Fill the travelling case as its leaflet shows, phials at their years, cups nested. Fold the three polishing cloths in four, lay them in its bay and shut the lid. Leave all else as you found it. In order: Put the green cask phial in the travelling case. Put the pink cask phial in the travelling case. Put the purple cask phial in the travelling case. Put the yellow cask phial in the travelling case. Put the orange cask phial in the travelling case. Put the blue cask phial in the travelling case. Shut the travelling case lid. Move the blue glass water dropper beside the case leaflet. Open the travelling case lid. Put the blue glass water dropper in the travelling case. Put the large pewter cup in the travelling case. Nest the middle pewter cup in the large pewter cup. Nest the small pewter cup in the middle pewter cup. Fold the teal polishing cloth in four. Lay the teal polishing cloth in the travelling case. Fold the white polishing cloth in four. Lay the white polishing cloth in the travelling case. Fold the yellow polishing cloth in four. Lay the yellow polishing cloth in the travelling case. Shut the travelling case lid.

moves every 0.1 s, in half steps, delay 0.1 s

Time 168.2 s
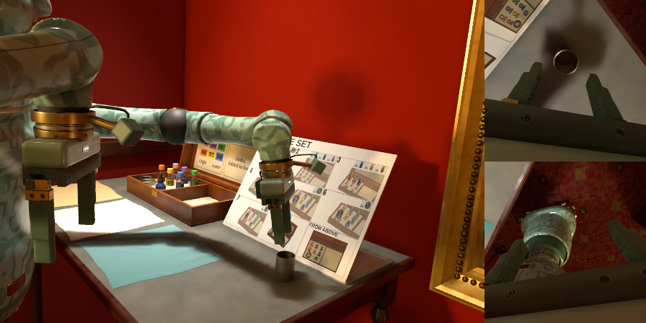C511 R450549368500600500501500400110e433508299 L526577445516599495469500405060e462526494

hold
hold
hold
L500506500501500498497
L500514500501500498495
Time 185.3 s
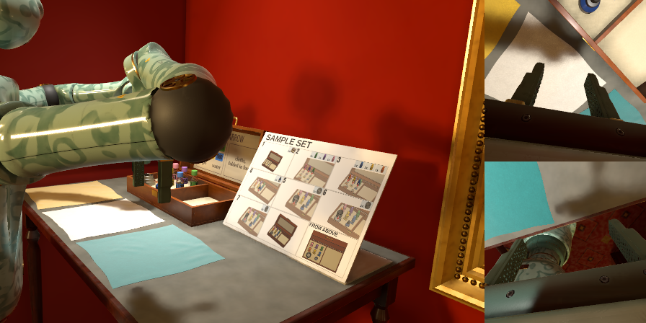C511 R462549424500600500558501418110e487508358 L422562550502600505594500466055e350517559

E486503
E459509
E429515
E410519
E413519
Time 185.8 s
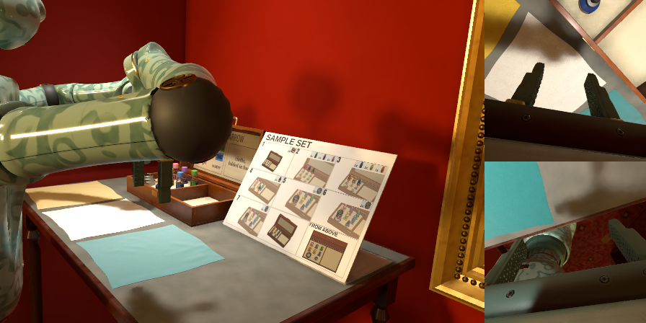C511 R462549424500600500558501418110e487508358 L422562550502600505594500466055e350517559

E437514
hold
hold
hold
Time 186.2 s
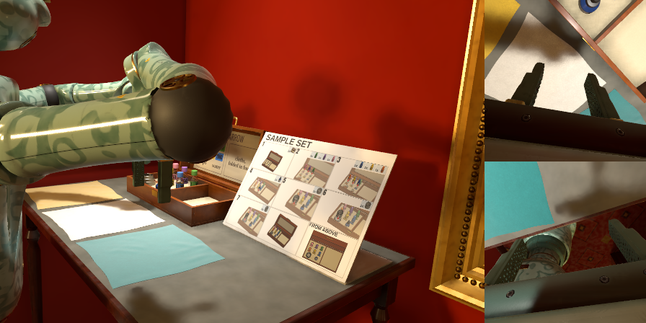C511 R462549424500600500558501418110e487508358 L422562550502600505594500466055e350517559

hold
hold
hold
R500504503500506500500 L502502491500496500500
R499508507500512500494 L503506481500492500500
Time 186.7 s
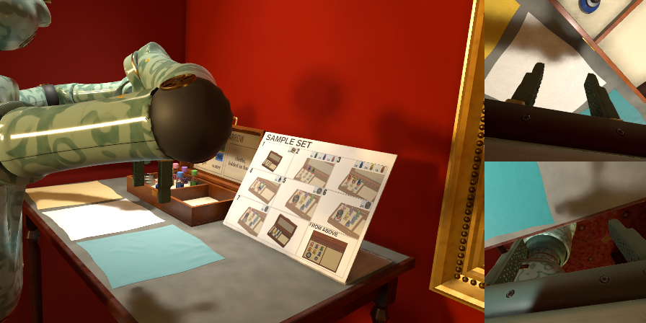C511 R462549425500600500557501418110e487508358 L422562549502600505594500467055e350517559

R499514510500518500500 L505508473500488500500
R501518514500524500494 L506510466498484499500
R501522517500528500500 L509514460497480500500
R498524520500530500495 L511516454497478500500
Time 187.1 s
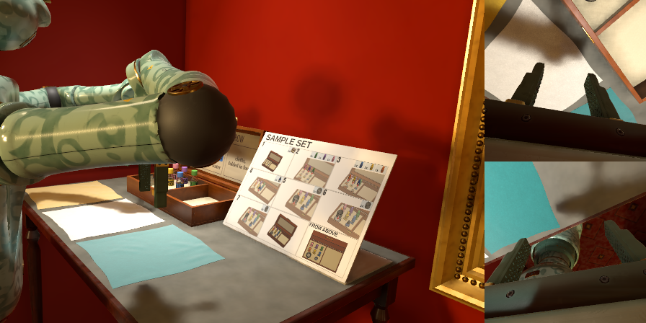C511 R462553428500600500541500409100e489511362 L424565542502600504598499478055e353519559

R500526521501532498500 L511518451500478500500
R501526520501534498495 L511518451500478500500
R501526520500534500500 L511516451497478500500
R500524521500534500495 L511516451497478500497
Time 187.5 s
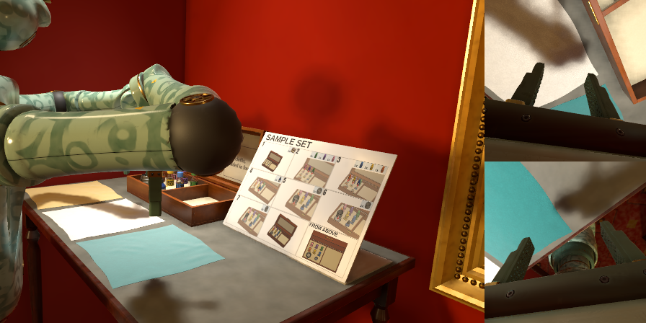C511 R462558432500600500521500402090e490513365 L426568533501600504600499493055e358521558

R500526521500534500500 L511516451498478499500
R500526521503532500495 L511516451498478499500
R500524521503532500500 L510516450497478500500
R501524520500532500495 L511516451497476500500
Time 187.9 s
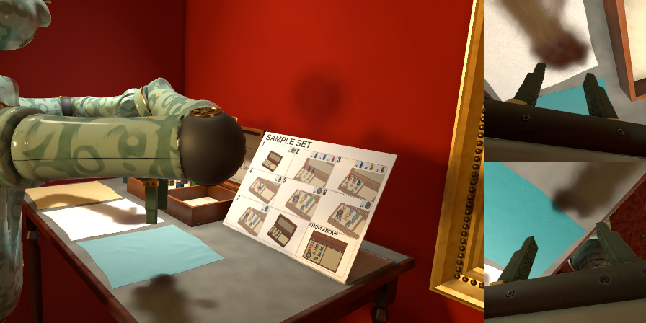C511 R463564437500600500496500400080e492517370 L428572522501600503599499510052e365525557

R500526521500534500500 L511518451497476500500
R500526521500534500495 L510518453498478499500
R501526520501532498500 L510516450498478499500
R501526520501532498495 L511516451498478499500
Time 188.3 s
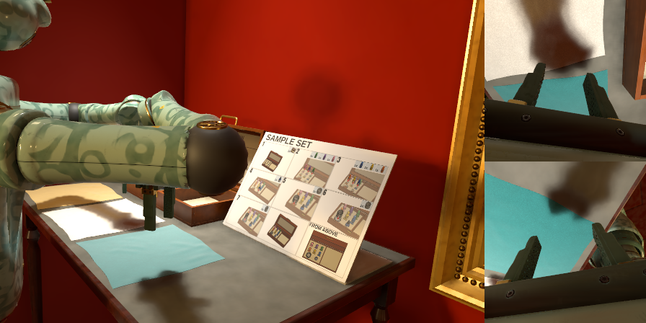C511 R463570441500600500470500404070e492522375 L431576512500600502596499527052e372530554

R498526520500532500500 L511516451497478500500
R500524521500534500495 L511516451497478500500
R500524521500534500500 L511518451497478500500
R501526520501532498495 L511518451500478500500
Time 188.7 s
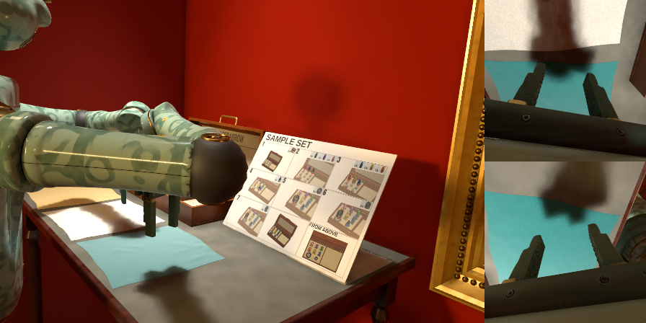C511 R464576446500600500448500415060e493526379 L433580501500600501590500543052e380534550

R501526520501532498500 L510518453500478500500
R498526520500534500495 L509520457498478499500
R498528520500534500500 L508530467497482500500
R498536517500530500500 L506538476497488500500
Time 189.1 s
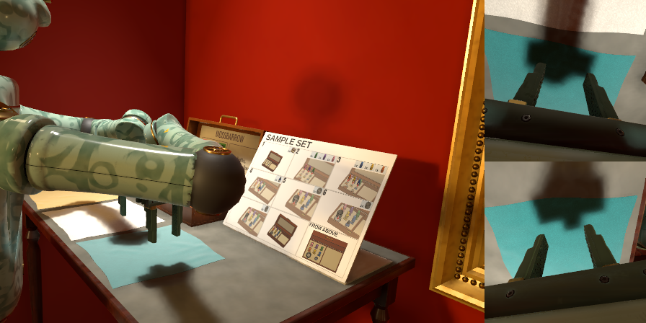C511 R464582450500600499428500431050e492531384 L435584492500600501582500557052e387540545

R501546511501518498500 L503544484
R500552506503506500500 L500544494
R499550502 L498538499
R500542500 L499530502
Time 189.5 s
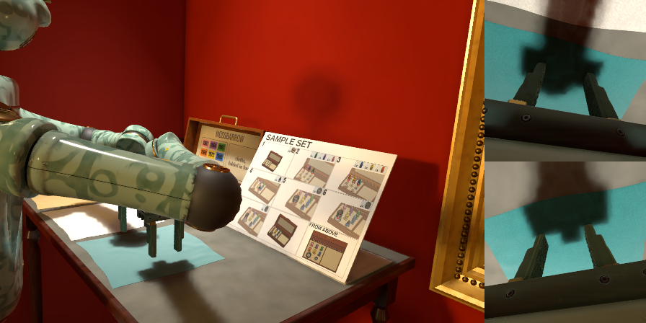C511 R464592452500600500420500440050e491538386 L436594489500600500580501560052e387546542

R500528500 L500520500501500498500
R497516500e496516499 L500510500
R498506499e497512500 L498504499
hold
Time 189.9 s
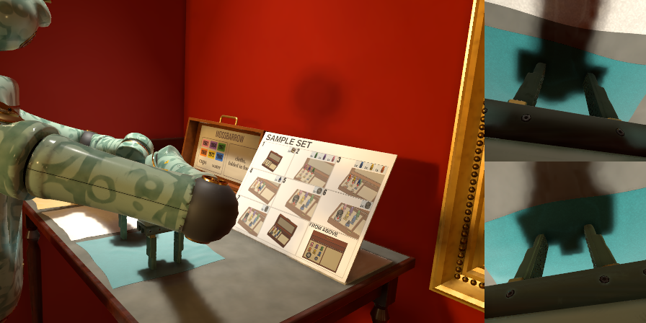C511 R464598452500600500420500439050e490543385 L436598489500600500580500560052e387549542

R500498500
hold
hold
hold
R498502499 L500502500
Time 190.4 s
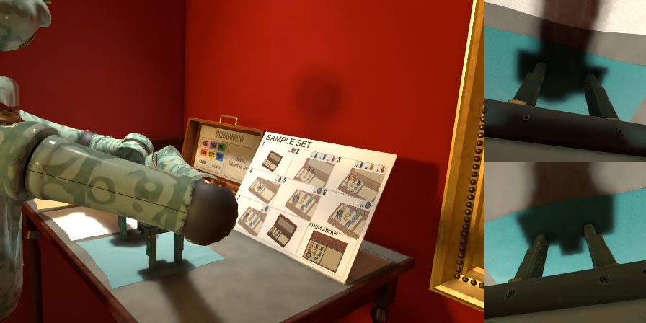C511 R464598453500600500420500439050e490543385 L436598489500600500580500560052e387549542

R498504499 L498504499
R500506500 L498506499
R500508500
L500504500500500500497
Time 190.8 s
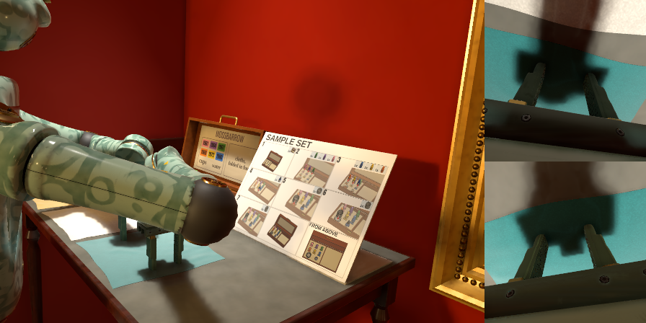C511 R464598453500600500420500439050e490543385 L436598489500600500580500560052e386550542

hold
hold
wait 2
R500506500500500500495 L500504500500500500496
R500504500500500500490 L500502500500500500490
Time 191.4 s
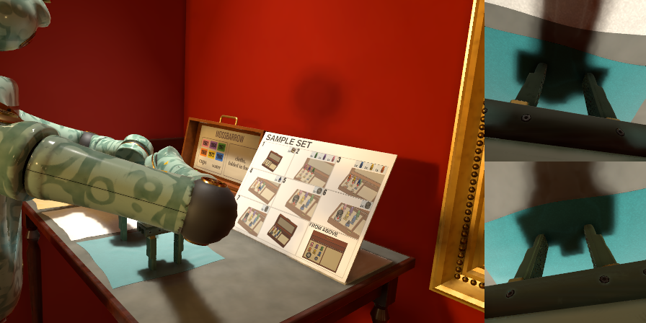C511 R464598453500600500420500439050e490543385 L436598489500600500580500560049e386550542

hold
R498502499500500500495 L500502500500500500495
hold
hold
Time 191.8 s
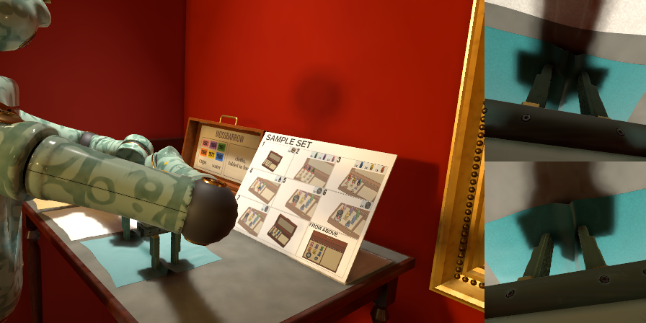C511 R464598453500600500421500439035e490543385 L436598489500600500580500560034e387550542

R500502500500500500495 L500502500500500500495
hold
R500502500500500500495 L499502502500500500495
hold
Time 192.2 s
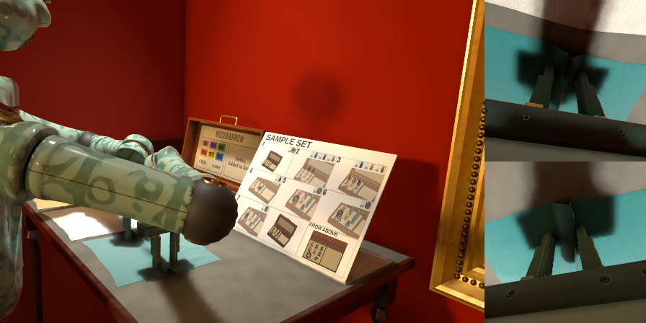C511 R464598453500600500421500439030e490543385 L436598489500600500580500560029e387550542

hold
R498502499500500500495 L498502499500500500495
hold
hold
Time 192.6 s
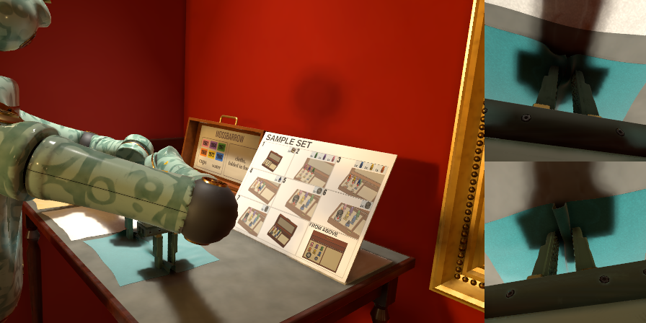C511 R464598453500600500421500439020e490543385 L436598489500600500580500560019e386550542

R501502498500500500494 L500502500500500500495
hold
hold
R500502500500502500493 L500502500500500500493
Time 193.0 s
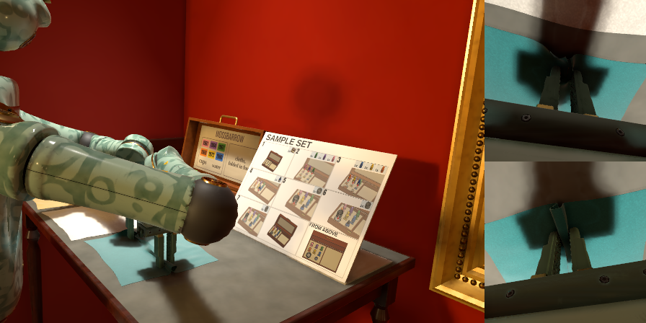C511 R464598453500600500421500439014e490543385 L436598489500600500580500560015e386550542

R500502500500502500493 L498502499500500500493
hold
hold
hold
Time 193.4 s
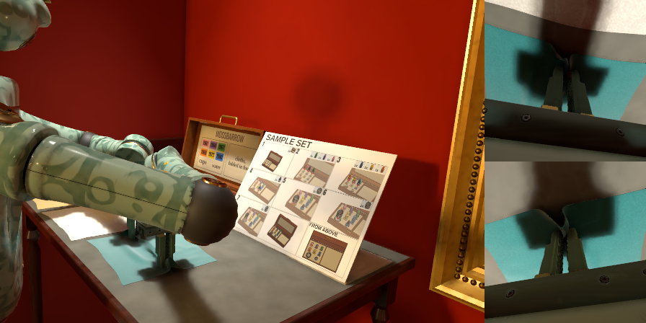C511 R464598453500600500420500440008e490543385 L436598489500600500580500560008e386550542

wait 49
R500494500 L499494502
R501484498 L500484503
R503470500 L502470501
R503460503500498500495 L502462501500500500495
R506454508 L506454505
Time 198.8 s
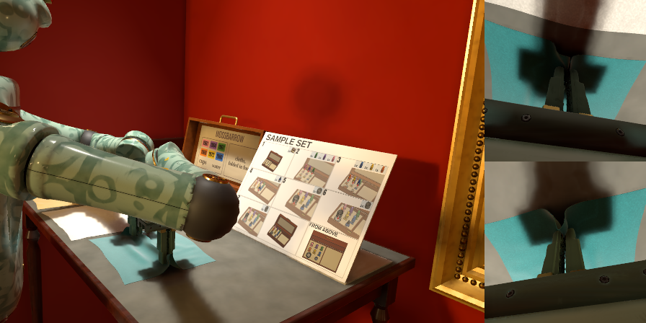C511 R464595453500600501420500440004e491541385 L436595489500600500580500560006e387548542

R512450511 L509450511
R515450513 L511448512502498501500
R517450515498498499500 L514448512
R518452516 L515452513500498500500
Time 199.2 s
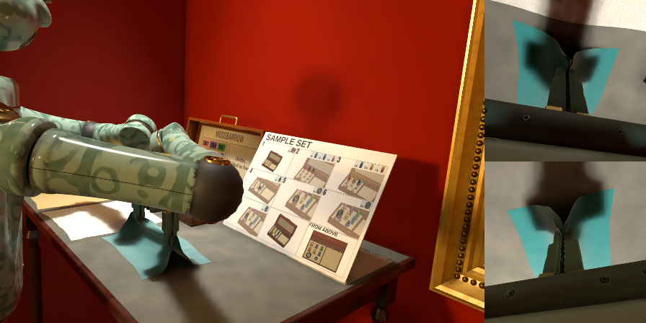C511 R467583455500600500421500439002e492533388 L439583492500600500579500561002e389539543

R521454518500498500500 L517454517
R526458522500498500500 L520456520500498500500
R528462522500498500500 L524458521500498500500
R531466525 L529464525500498500500
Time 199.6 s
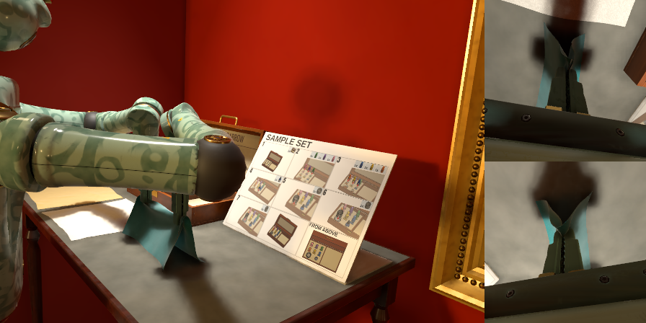C511 R471574459500600500422500438002e492528390 L442575495500600500579500562002e390534544

R533470529500498500500 L530468526
R535476530 L532476528501498498500
R533484529500498497500 L532482528501496498500
R531490525500498497500 L529488525
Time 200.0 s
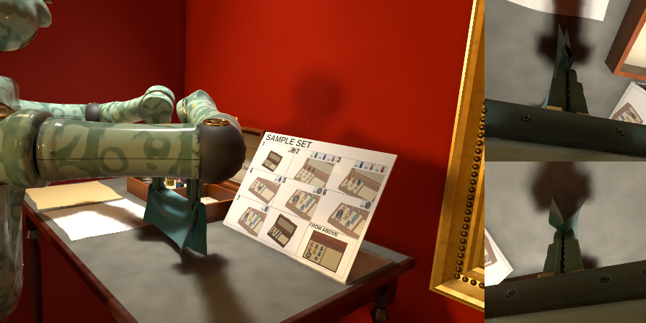C511 R478568465499600500423499437002e492522394 L449568500500600500578500563002e392528543

R526492522501498498500 L524492521
R520494517 L518496516
R514496512 L514496512500498500500
R506498505500498500500
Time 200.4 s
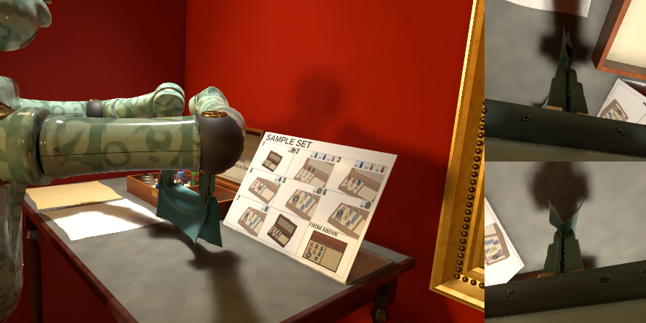C511 R484566470500600500423500436002e491520398 L455566505500600500577500564002e394526542

hold
hold
hold
hold
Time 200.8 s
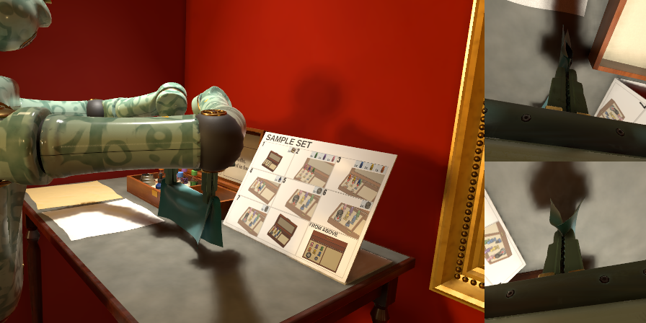C511 R485566471500600500424500435002e491520399 L455566506500600499576500565002e394525542

hold
R498498499 L497498500
hold
hold
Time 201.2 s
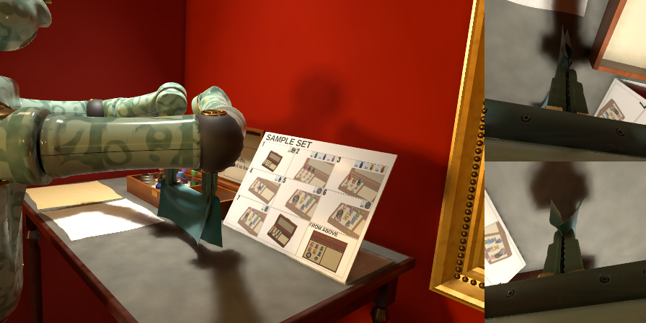C511 R485566471500600500424500435002e491520399 L455566506500600499576500565002e394525542

hold
hold
hold
hold
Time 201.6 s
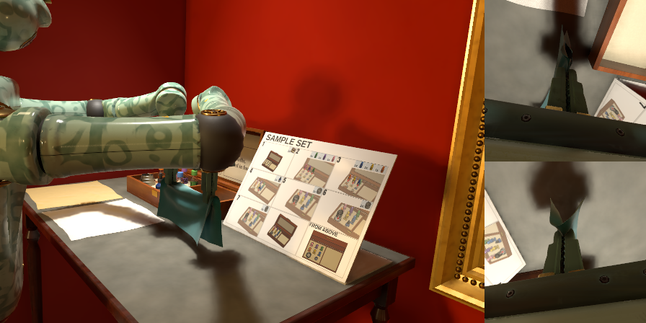C511 R485566471500600500424500435002e491520399 L455566506500600499576500565002e394525542

hold
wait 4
R497506497 L497506497
R494512495501500498500e501518496 L494514495501500498500
R491520492 L491520495
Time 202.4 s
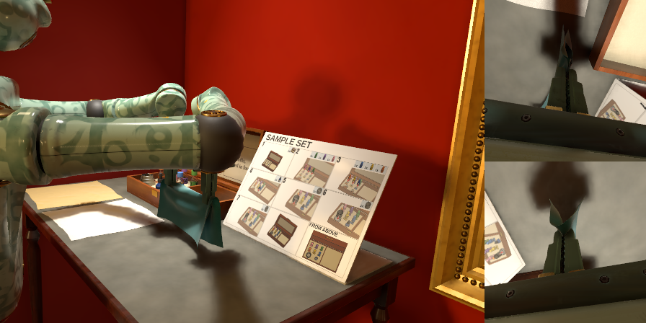C511 R485567470500600500424500435002e491521399 L455568505500600500576500564002e394527542

R489524491501500498500 L488524492501500498500
R483526485501500496500 L483524485504500498500
R477522480 L477522480504500498500
R474518475503500497500 L472518478503500497500
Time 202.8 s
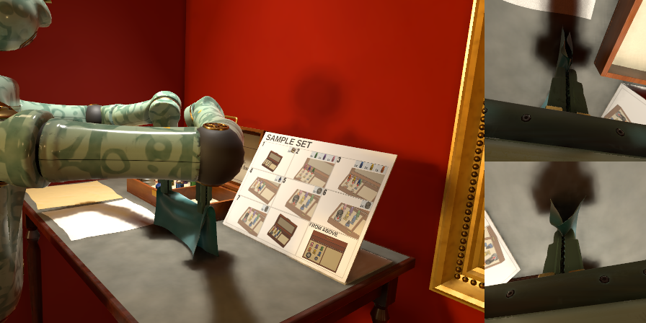C511 R481573468502600501424503435002e492525396 L452573503502600502576497564002e392530543

R471514475 L470516476
R470514474503500497500 L470516476501500498500
R470518474 L471518475503500497500
R473520476503500497500 L471520475503500497500
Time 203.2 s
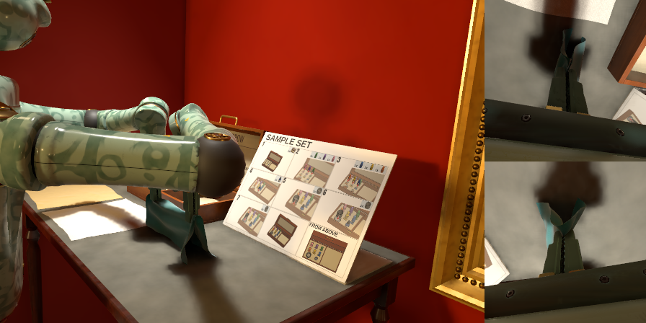C511 R476576463504600504424506435002e492528392 L446576498504600503576495564002e390533544

R474522478503500497500 L472524478504500498500
R474524478503500497500 L473526479504500498500
R476526479503500497500 L476526479503500497500
R476528479503500497500 L476526479503500497500
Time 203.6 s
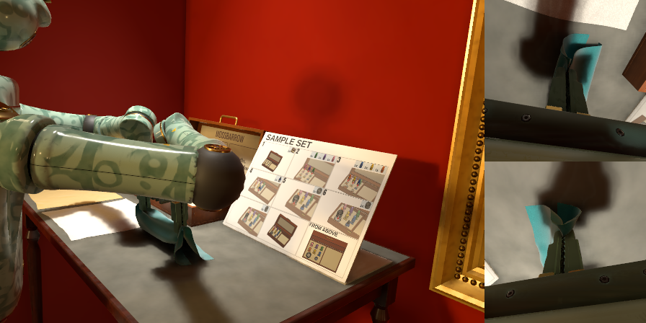C511 R470582458507600506424509435002e492532387 L440582493507600506576491564002e389538544

R476526479504500495500 L475528480504500495500
R476528479504500495500 L476528482504500495500
R477528480503500497500 L476528482503500497500
R477530480503500497500 L476530482503500497500
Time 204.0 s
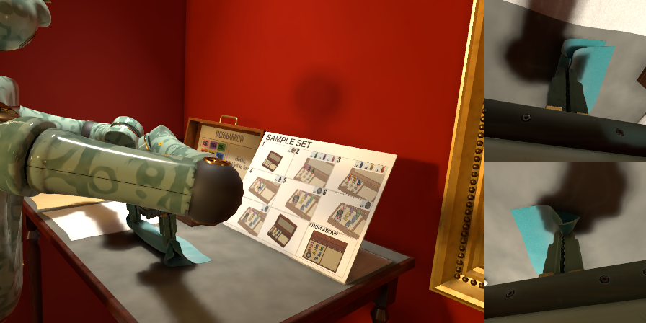C511 R465588454509599508424512436002e492535385 L436588489509599508576488564002e388542543

R477528480504500495500 L479528482504500495500
R477526480 L477526480
R477522480503500497500 L477524480503500497500
R480518483 L479520484
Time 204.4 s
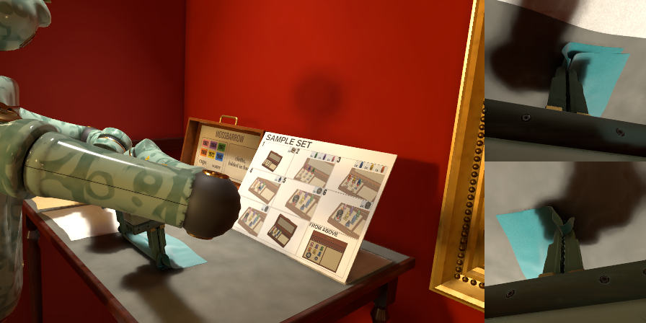C511 R461594450512599510425516436002e491540382 L431594485512599510575485564002e388546542

R482514484501500498500 L482512487501500498500
R486510488 L486510488
R489508491 L489508491
L494506495502500501500
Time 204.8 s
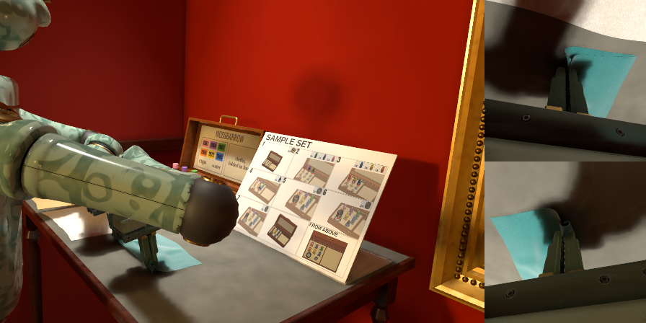C511 R457596448513598512425518436002e490541381 L428596482514599511575483564002e388548541

hold
R498508496
hold
R498506496497500500513 L497502500500500500512
